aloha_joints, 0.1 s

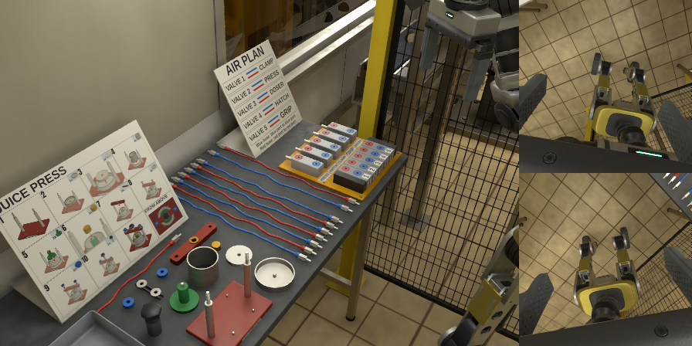R joints 154 7 -125 52 -28 115 -141, 390 -91 566, 0 0 -100, 0 -100 0, 110. L joints 162 23 -127 68 149 -115 36, 357 182 565, 0 0 -100, 0 -100 0, 110. Torso joints 467. Base. Camera 943 541 952, -27 -75 -60, -94 33 0
[2.824, 0.394, -2.225, 1.178, 2.595, -2.011, 0.628, 1.00, 2.691, 0.122, -2.176, 0.903, -0.485, 2.012, -2.465, 1.00, 0.467, 0.000, 0.000, 0.000]

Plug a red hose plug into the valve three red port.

[2.819, 0.391, -2.226, 1.173, 2.594, -2.012, 0.625, 1.00, 2.686, 0.120, -2.178, 0.897, -0.486, 2.014, -2.468, 1.00, 0.467, 0.029, 0.000, -0.006]
